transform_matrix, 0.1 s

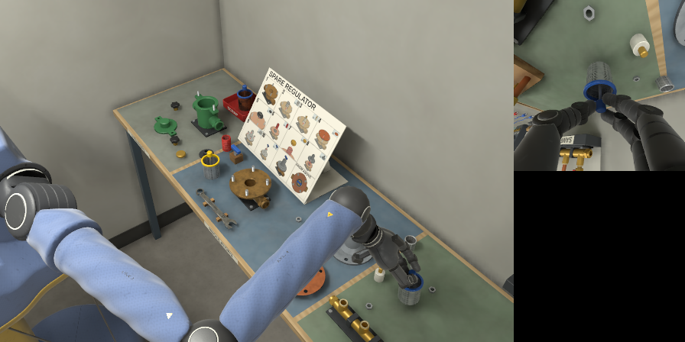R 683 -923 128, 42 -47 -77, 75 67 0, 7, tips 0 -16 176, 15 14 178, -15 13 178. Base. Camera -140 -1196 1233, 51 52 -68, 70 -72 -2
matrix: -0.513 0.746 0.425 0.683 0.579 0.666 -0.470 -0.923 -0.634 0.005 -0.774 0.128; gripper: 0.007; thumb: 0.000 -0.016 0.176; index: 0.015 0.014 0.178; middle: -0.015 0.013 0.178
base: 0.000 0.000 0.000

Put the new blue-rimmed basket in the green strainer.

matrix: -0.514 0.747 0.422 0.683 0.579 0.665 -0.472 -0.923 -0.633 0.002 -0.774 0.147; gripper: 0.000; thumb: 0.000 0.000 0.169; index: 0.015 0.001 0.173; middle: -0.015 -0.001 0.173
